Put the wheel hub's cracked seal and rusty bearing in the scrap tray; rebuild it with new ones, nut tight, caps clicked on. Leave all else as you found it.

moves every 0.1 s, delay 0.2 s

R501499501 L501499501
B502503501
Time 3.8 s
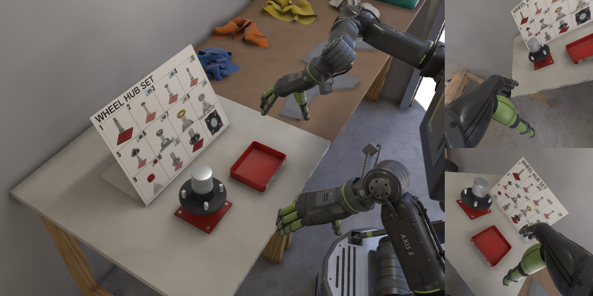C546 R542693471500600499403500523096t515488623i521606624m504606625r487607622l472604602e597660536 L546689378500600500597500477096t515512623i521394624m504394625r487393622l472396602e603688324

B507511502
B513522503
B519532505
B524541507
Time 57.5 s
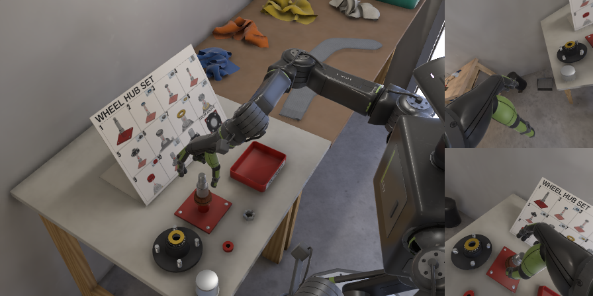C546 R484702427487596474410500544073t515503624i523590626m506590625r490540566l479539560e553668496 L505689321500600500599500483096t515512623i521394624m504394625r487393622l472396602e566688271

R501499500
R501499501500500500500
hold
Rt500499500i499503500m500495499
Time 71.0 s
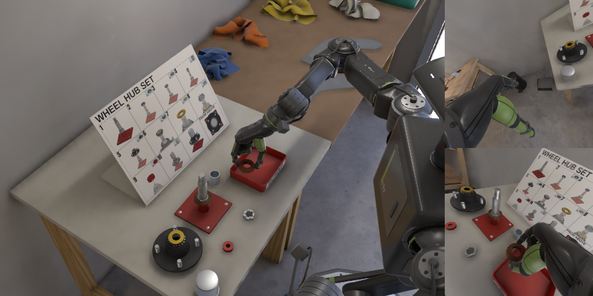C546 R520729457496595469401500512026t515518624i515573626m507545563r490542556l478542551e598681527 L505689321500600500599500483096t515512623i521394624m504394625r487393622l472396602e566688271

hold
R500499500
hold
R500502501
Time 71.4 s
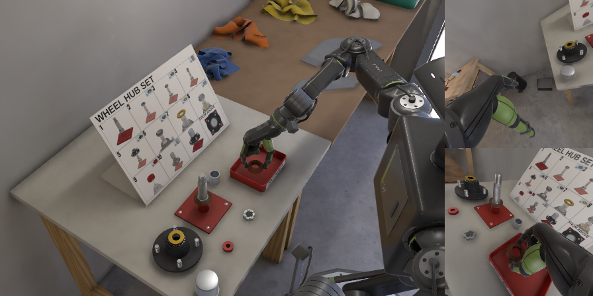C546 R523731459497595469401500511026t515518624i515573626m507545563r490542556l478542551e601682528 L505689321500600500599500483096t515512623i521394624m504394625r487393622l472396602e566688271

R499509502
R499515502
R499519501
R500519500
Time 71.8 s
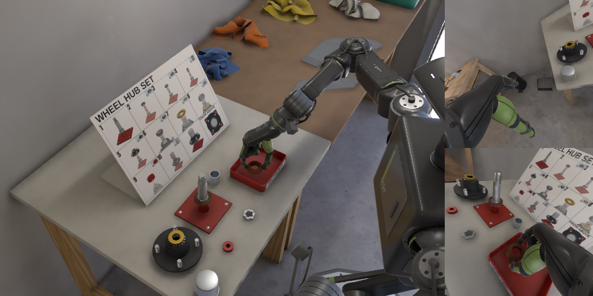C546 R522734459497595469401500511026t515518624i515573626m507545563r490542556l478542551e601683528 L505689321500600500599500483096t515512623i521394624m504394625r487393622l472396602e566688271

R501515500
R501508500
hold
hold
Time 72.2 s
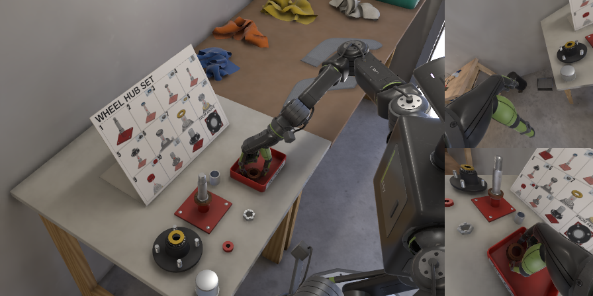C546 R522742459497595469401500511026t515518624i515573626m507545563r490542556l478542551e601685528 L505689321500600500599500483096t515512623i521394624m504394625r487393622l472396602e566688271

hold
R500500500t502527493i504473491m500500501r500501501l501500501
R500499500i503473492r500500501
Rt500509499i500491499r500500501l500500501
Rt500499500i499502500m500500499r500500499l500500499
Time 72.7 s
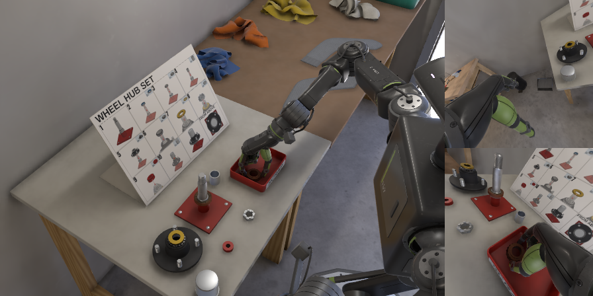C546 R522742459497595469401500511026t515518624i516572625m507545564r490542557l478542551e601685527 L505689321500600500599500483096t515512623i521394624m504394625r487393622l472396602e566688271

Rt500496500i501504500m500500499r500500499
Rt500495500i501505500l500500499
Rt500492500i500509500m500499505r500499504l500499501
Rt500496500i500507500m500498507l501498506
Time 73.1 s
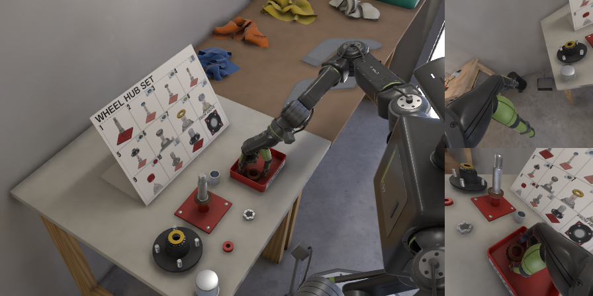C546 R522742459497595469401500511030t515515624i515575625m507545563r490542556l478542551e601685527 L505689321500600500599500483096t515512623i521394624m504394625r487393622l472396602e566688271

Ri500504500m500498507l501498504
R501497500t500501500m500500506r500499506l501498504
R501487500l501499503
R500476499t500499500i500501500
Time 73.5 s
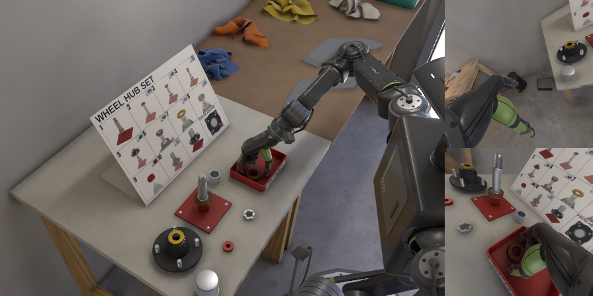C546 R522742459497595469401500511038t515510624i515583626m507543570r490541560l478540555e601685528 L505689321500600500599500483096t515512623i521394624m504394625r487393622l472396602e566688271

R494471494500502500500m500500501r500500502l500500502e490489499
R486471488500504500500
R477476481500507500500l500500501
R470480475500509500500l500500501
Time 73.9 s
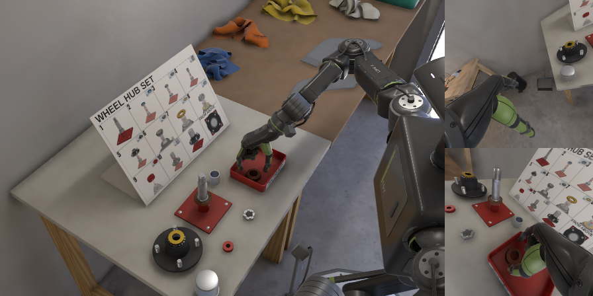C546 R519730457495595469401500514039t515510624i515584626m507543574r490540566l479539558e596681527 L505689321500600500599500483096t515512623i521394624m504394625r487393622l472396602e566688271

R467482472500509500500
R467483472500509500500
R468483472500509501500
R468483473500509501500
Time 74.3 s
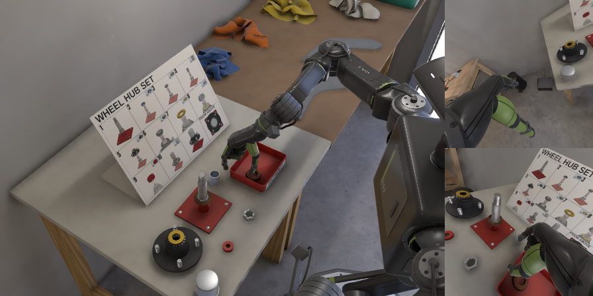C546 R506723447493595470403501525039t515510624i515584626m507543574r490540566l478539559e575681518 L505689321500600500599500483096t515512623i521394624m504394625r487393622l472396602e566688271

R468485473500510500500
R469488474500509500500
R476497479500507501500
R484508486500505501500
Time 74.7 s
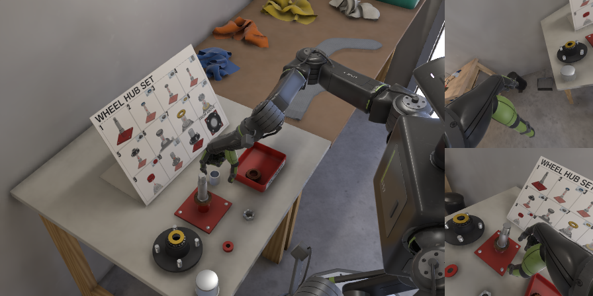C546 R491717435489595471408501539039t515510624i515584626m507543574r490540566l478539559e558678504 L505689321500600500599500483096t515512623i521394624m504394625r487393622l472396602e566688271

R493522494
R499529499
R501527501
R501519501m499500501
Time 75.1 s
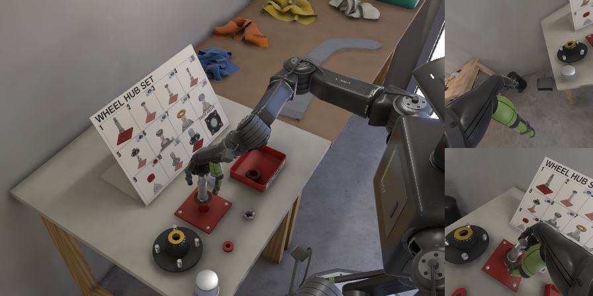C546 R485723429487595472410500544039t515510624i515584626m507543573r490540566l478539559e554682499 L505689321500600500599500483096t515512623i521394624m504394625r487393622l472396602e566688271

R501509501
hold
hold
hold
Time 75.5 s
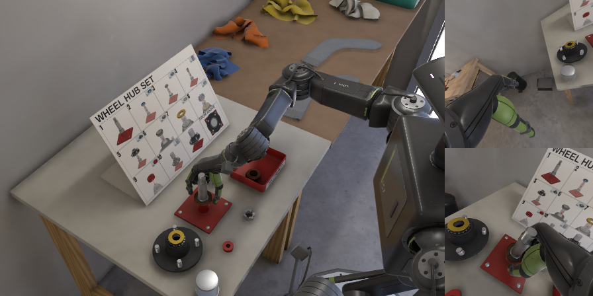C546 R485730430486595472410500544039t515510624i515584626m506543574r490540566l478539559e554685499 L505689321500600500599500483096t515512623i521394624m504394625r487393622l472396602e566688271

hold
Rt500506500i500494500
Rt500512500i500488500
hold
Rt500500499i500499500
Rt500502499i500497499m501500498r500500498l501501499
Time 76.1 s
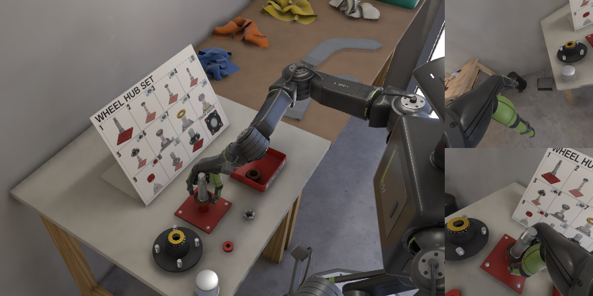C546 R485730430486595472410500544029t515516625i515577626m506543574r490540566l478539559e555685499 L505689321500600500599500483096t515512623i521394624m504394625r487393622l472396602e566688271

Rm501500497r500500497l501501498
Rt500505500i500495499l501500497
Rm500500497r500500497l500500498
Rm500500497r500501498l500501498
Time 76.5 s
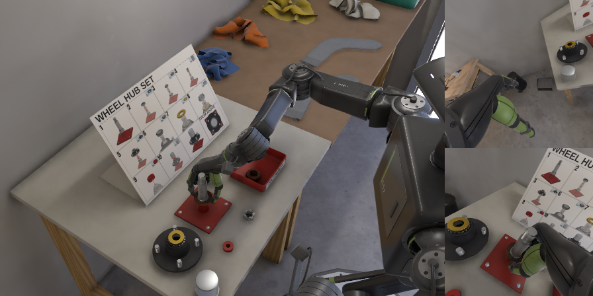C546 R485730430486595472410500544030t515515624i515576625m507543572r490540564l479540558e555685499 L505689321500600500599500483096t515512623i521394624m504394625r487393622l472396602e566688271

R501498500r500501498
R501492500
R501484501
R501474501
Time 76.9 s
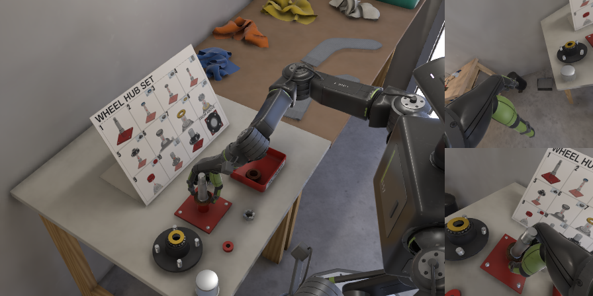C546 R485730429487595472410500544029t515515624i515576625m507543569r490541561l479540555e554684498 L505689321500600500599500483096t515512623i521394624m504394625r487393622l472396602e566688271

R501465501
R502460500
R502458501
R502458501
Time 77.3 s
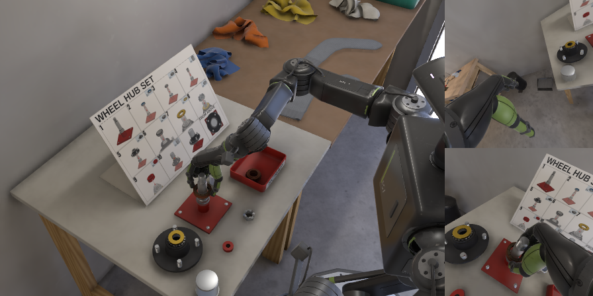C546 R485718430486595472410500544029t515515624i515576625m507543569r490541561l479540555e554678498 L505689321500600500599500483096t515512623i521394624m504394625r487393622l472396602e566688271

R502461502
R507473506500498500500
R514487513500496500500
R523504522500493500500
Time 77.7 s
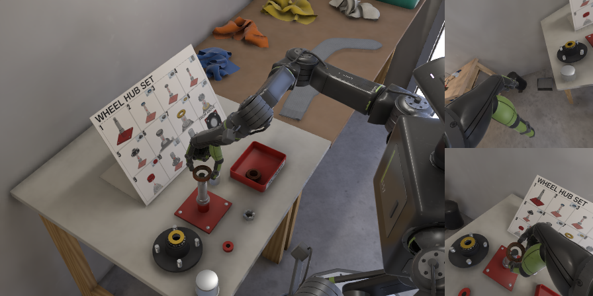C546 R485701430486595472410500543029t515516624i515576625m507543569r490541561l479540555e554670499 L505689321500600500599500483096t515512623i521394624m504394625r487393622l472396602e566688271

R530516528500490500500
R534523531500489500500
R534525531500489500500
R533526530500488499500
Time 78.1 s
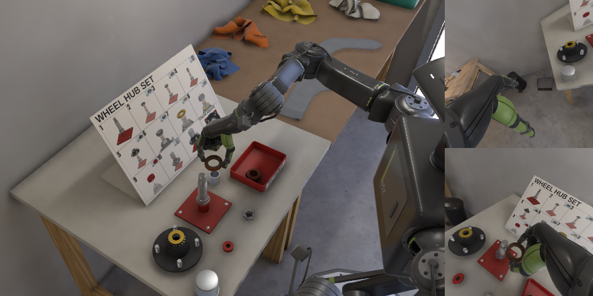C546 R498705441490595471405499531027t515517624i515575625m507543569r490541561l479540555e567674512 L505689321500600500599500483096t515512623i521394624m504394625r487393622l472396602e566688271

R533526530500488499500
R533525531500489500500t500504500i501496500m500501499
R534526531500489500500
R534526530500489499500
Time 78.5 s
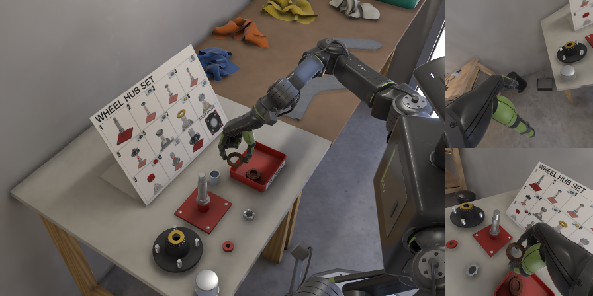C546 R511716452495595470401500516027t515517624i515575625m507543569r490541561l479540555e589680524 L505689321500600500599500483096t515512623i521394624m504394625r487393622l472396602e566688271

R533525529500489499500
R530522527499490500500t500505499i500496499
R525519522499491500500
R515511513
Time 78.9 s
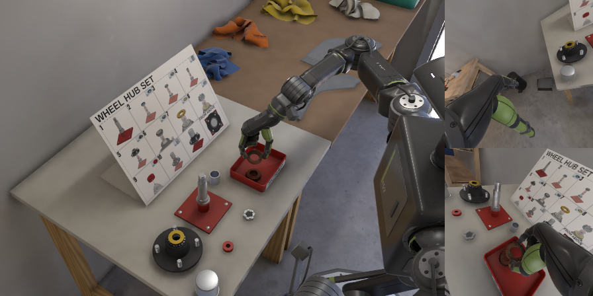C546 R525727465500595469400500500026t515518625i516574625m507544568r490541561l479540555e612680529 L505689321500600500599500483096t515512623i521394624m504394625r487393622l472396602e566688271

hold
hold
hold
R500499501
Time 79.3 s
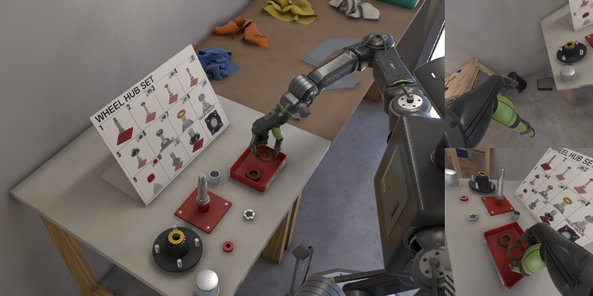C546 R531731470501595469400500494025t515519624i515573625m507544568r490541561l479540555e618679530 L505689321500600500599500483096t515512623i521394624m504394625r487393622l472396602e566688271

hold
R500503501500499500500
R500510500
R500516500
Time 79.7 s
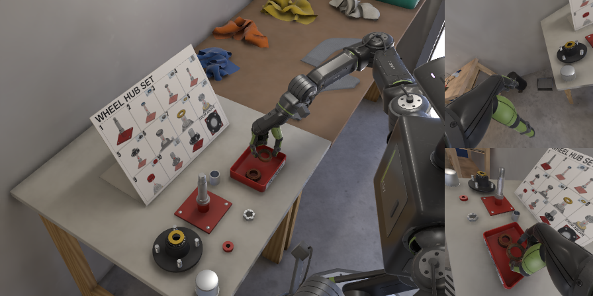C546 R531731470502595469400500494025t515519624i515573625m507544568r490541561l479540555e618679530 L505689321500600500599500483096t515512623i521394624m504394625r487393622l472396602e566688271

R499519500
R500518500
R500514500
R500509500
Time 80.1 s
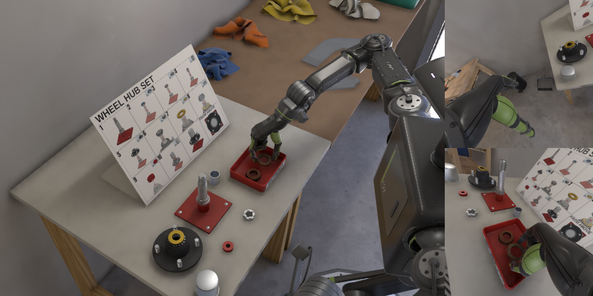C546 R530739470502595469400500493025t515519624i515573625m507544568r490541561l479540555e616681530 L505689321500600500599500483096t515512623i521394624m504394625r487393622l472396602e566688271

hold
R501501500
hold
hold
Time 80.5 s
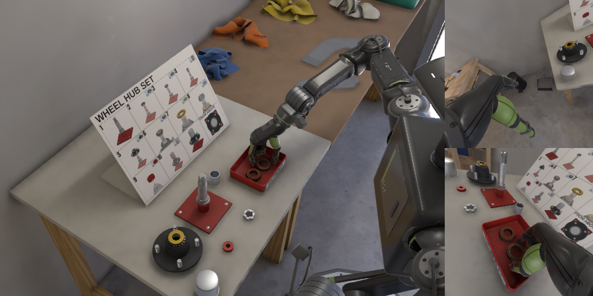C546 R530742470502595469400500493025t515519624i515573625m507544568r490541561l479540555e616681530 L505689321500600500599500483096t515512623i521394624m504394625r487393622l472396602e566688271

R501500500t501515498i501485498m500500501
Rt501517497i502483497
R500499500t500506499i500495499m500499500
Rt500497500i500504500m500500499
Rt500494500i500507500
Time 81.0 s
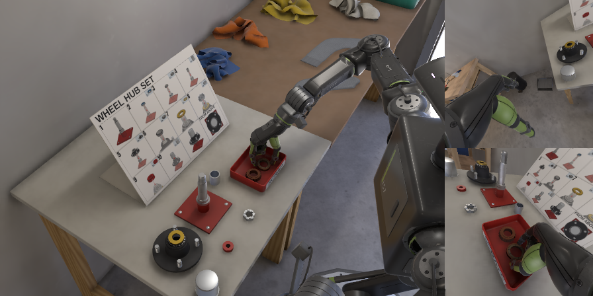C546 R530742470502595469400500493021t515521624i515571625m507544568r490541561l479540555e616681530 L505689321500600500599500483096t515512623i521394624m504394625r487393622l472396602e566688271

Rt500492500i500508500
Rt500491500i500508500m500500503r500500502l500500502
Rt500494500m500500505r500499503
Rm500500505
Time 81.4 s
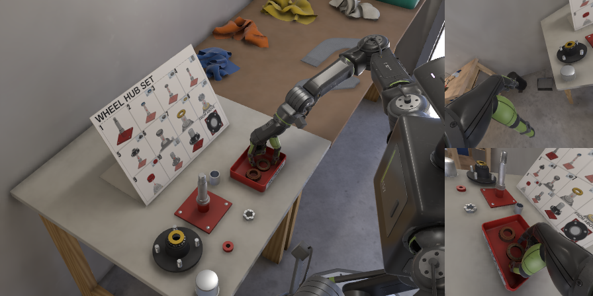C546 R530742470502595469400500493033t515514624i515579625m507544568r490541561l479540556e616681530 L505689321500600500599500483096t515512623i521394624m504394625r487393622l472396602e566688271

Rm500500503r500500502l500500502
Rm500500502r500500502
hold
R501493500l500499501
R500487502500501500500
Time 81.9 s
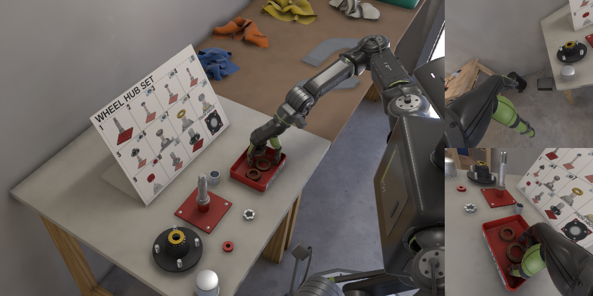C546 R530742470502595469400500493038t515510624i515582625m507544574r490540565l478540558e616681530 L505689321500600500599500483096t515512623i521394624m504394625r487393622l472396602e566688271

R497479511497503499500
R493475523494506497500
R490479534491510496500l501500500
R488485540489512495500t500506500i500495500
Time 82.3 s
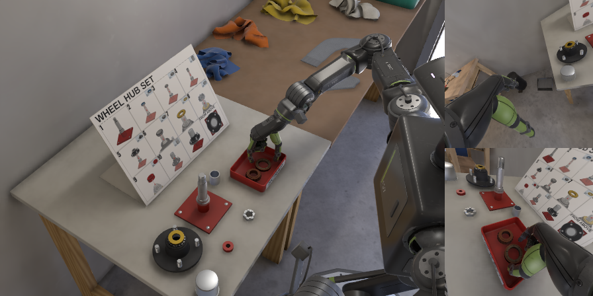C546 R529735474502594466400501496038t515510624i515582625m507544574r490540566l478539559e619679530 L505689321500600500599500483096t515512623i521394624m504394625r487393622l472396602e566688271

R486488542488512495500
R486489543488512495500i500495500
R486489543488512495500t500504500i500496500
R486489543488513495500
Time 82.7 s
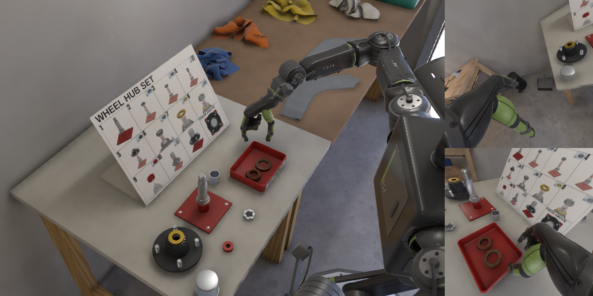C546 R524728491501587451401508513031t516515624i515578625m507544574r490540566l479539559e621678530 L505689321500600500599500483096t515512623i521394624m504394625r487393622l472396602e566688271

R486489542488513494500t500500501i500499500
R487490542488512494500t500508499i501491499m500500499r500500499l500500499
R487490542488512495500t500502500i500499500m499500500r500500501l500499500
R487489542489513495500t500510499i501492499m500500499r500500499l500500499e484500500
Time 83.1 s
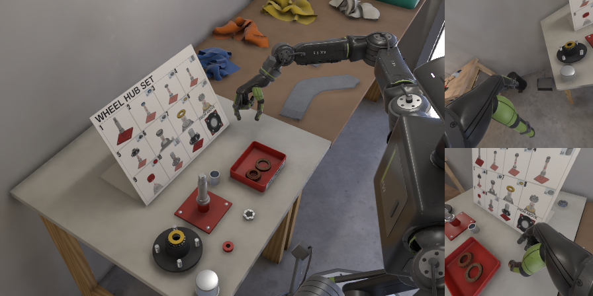C546 R518724509497576436407521529027t515517624i515575625m507544574r490540566l479539559e618679530 L505689321500600500599500483096t515512623i521394624m504394625r487393622l472396602e566688271

R487489542489513495500t499498501i499504501m500500501r500500501l500500501e480499500
R486489542489513495500e476500498
R486490542489513495500
R487490542489512495500t500498500
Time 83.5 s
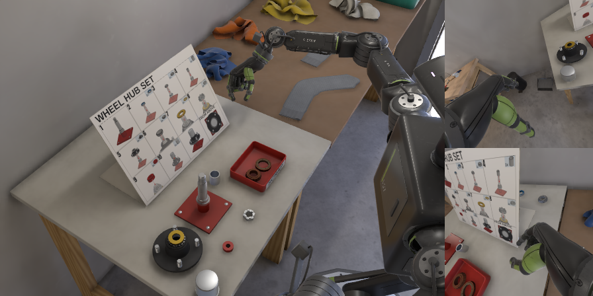C546 R512719528488565425416534542020t515523624i515571625m506544574r490540566l479539559e609679529 L505689322500600500599500483096t515512623i521394624m504394625r487393622l472396602e566688271

R488491538489511496500
R490491533491510496500
R493494523494507497500
hold
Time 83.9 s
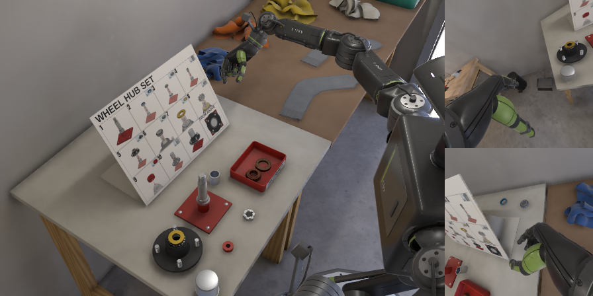C546 R506715545479552417426547549024t515520625i515574626m506544574r490540566l479539560e593680526 L505689322500600500599500483096t515512623i521394624m504394625r487393622l472396602e566688271

R501498501500501500500
R502498500
hold
hold
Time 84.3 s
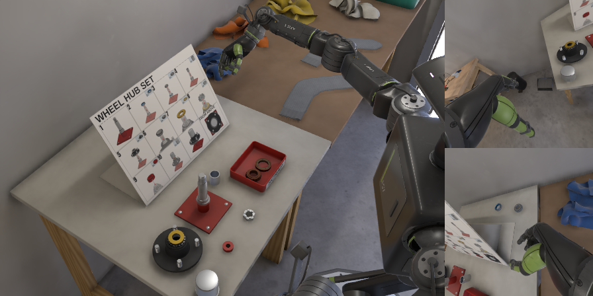C546 R505714549476549416429550550024t515520625i515574626m506544574r490540566l479539560e589679524 L505689322500600500599500483096t515512623i521394624m504394625r487393622l472396602e566688271

R500499499
R500498498
hold
hold
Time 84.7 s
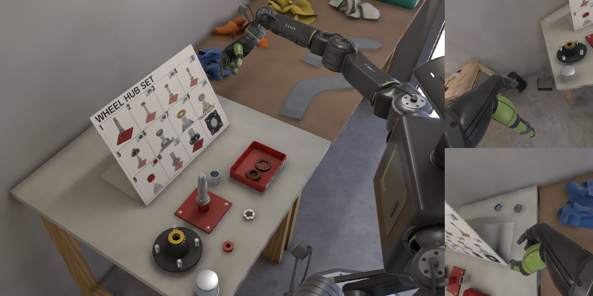C546 R505714549476549417429550550024t515520625i515574626m506544574r490540566l479539560e589679524 L505689322500600500599500483096t515512623i521394624m504394625r487393622l472396602e566688271

R501497499
R499492496
R495488491
R489495481
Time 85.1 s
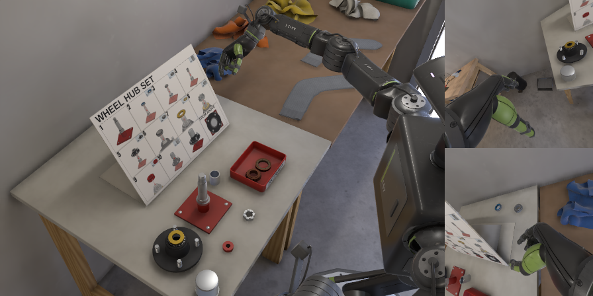C546 R504713548476549417429550550024t515520625i515574626m506544574r490540566l479539560e589679525 L505689322500600500599500483096t515512623i521394624m504394625r487393622l472396602e566688271

R483504472
R481506469
R481504471t500505500i500495500
R482502473t501511498i501490498m500500499r500500499l500500499
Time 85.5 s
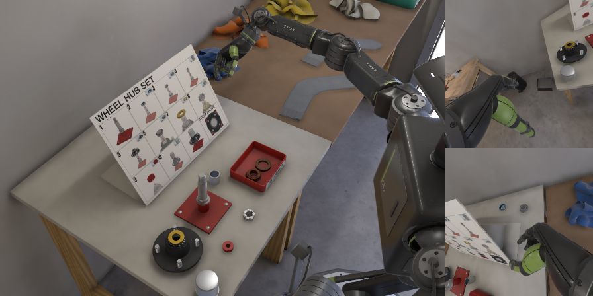C546 R498713540476549417429550550025t515520625i515574626m506544574r490540566l479539560e591680525 L505689322500600500599500483096t515512623i521394624m504394625r487393622l472396602e566688271

R484500475500501499500t500504500i500496500m500499500r499500500l501500500
R486498477t501512497i501488497m500500499r500500498l500500499
R488498480t500498500i500501500m500500501r500501500l500500501
R493499488t500497501i500503501
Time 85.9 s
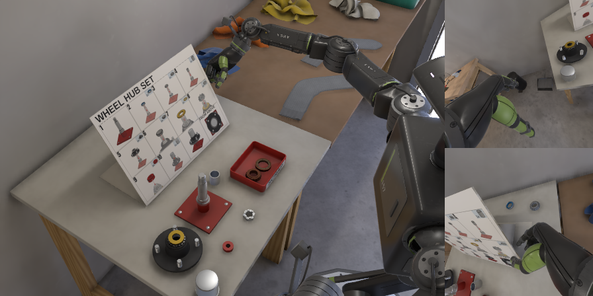C546 R490714529476549417430550550014t515527624i515568625m506543574r490540566l479539559e589680524 L505689322500600500599500483096t515512623i521394624m504394625r487393622l472396602e566688271

Rr500500501
hold
Rt500505500i500495500
Rt500507500
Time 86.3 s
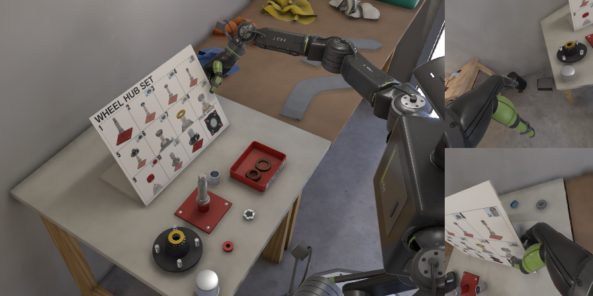C546 R487714525475549417430550551016t515525625i516569626m506544574r490540566l479539560e588680524 L505689322500600500599500483096t515512623i521394624m504394625r487393622l472396602e566688271

Ri500494500l500500499
Rt500505500i500494500
Rt500505500i500494500
Rt500505500i501494500
